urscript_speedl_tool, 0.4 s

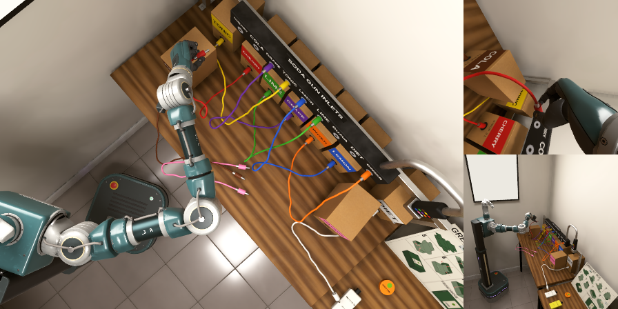R -93 1025 389, 59 70 41, -57 0 82, 4, tips 15 34 124, 16 59 125, 6 45 63, -10 43 56, -22 42 51. Base. Camera 1338, 1 100 9, 100 -1 0

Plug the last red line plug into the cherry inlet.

speedl(in_tool([-0.141, 0.030, 0.134, -0.16, 0.00, -0.12]), a=5)
rq_move(255)
set_thumb([0.000, 0.000, 0.000])
set_index([0.000, 0.000, 0.000])
set_middle([0.000, 0.000, 0.000])
set_ring([0.000, 0.000, 0.000])
set_little([0.000, 0.000, 0.000])
set_base([0.000, 0.000, 0.000])
